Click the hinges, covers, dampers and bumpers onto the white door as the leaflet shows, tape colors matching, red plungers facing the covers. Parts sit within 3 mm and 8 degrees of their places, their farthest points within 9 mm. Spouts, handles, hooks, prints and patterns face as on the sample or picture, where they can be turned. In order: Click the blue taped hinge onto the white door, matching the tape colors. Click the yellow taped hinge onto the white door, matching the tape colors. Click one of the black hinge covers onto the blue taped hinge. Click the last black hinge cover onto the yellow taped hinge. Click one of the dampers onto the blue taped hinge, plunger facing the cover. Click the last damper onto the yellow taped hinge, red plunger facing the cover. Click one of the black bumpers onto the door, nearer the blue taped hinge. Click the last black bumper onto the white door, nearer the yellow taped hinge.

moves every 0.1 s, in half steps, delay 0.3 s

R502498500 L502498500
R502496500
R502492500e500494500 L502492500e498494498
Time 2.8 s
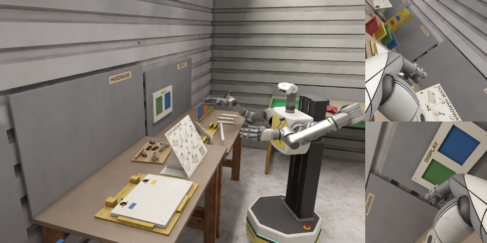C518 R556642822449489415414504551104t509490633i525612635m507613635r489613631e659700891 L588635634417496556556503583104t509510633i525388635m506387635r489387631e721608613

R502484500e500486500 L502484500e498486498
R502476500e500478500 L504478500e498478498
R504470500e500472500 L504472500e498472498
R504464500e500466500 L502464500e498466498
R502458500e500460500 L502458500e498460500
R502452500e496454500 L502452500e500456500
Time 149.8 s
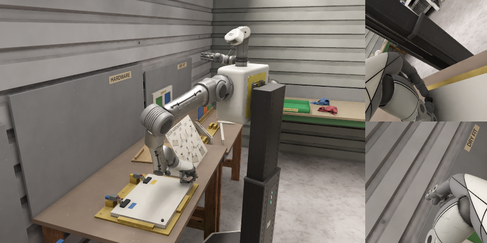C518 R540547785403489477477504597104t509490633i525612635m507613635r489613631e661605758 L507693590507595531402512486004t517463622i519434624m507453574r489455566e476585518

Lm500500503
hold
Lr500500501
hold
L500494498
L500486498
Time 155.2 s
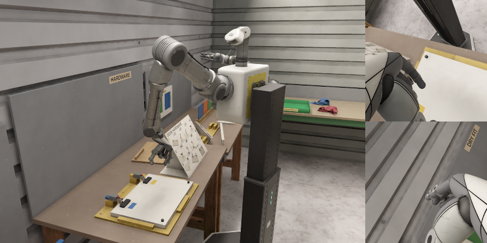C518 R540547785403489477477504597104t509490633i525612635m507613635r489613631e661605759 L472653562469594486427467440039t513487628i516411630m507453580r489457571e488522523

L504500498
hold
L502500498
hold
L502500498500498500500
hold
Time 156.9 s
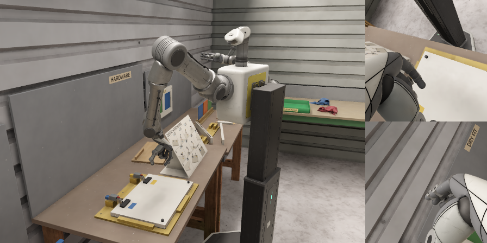C518 R540547785403489477477504597104t509490633i525612635m507613635r489613631e661605759 L472653561469594486428467439039t513487628i516411630m507453580r489457571e488522523

done
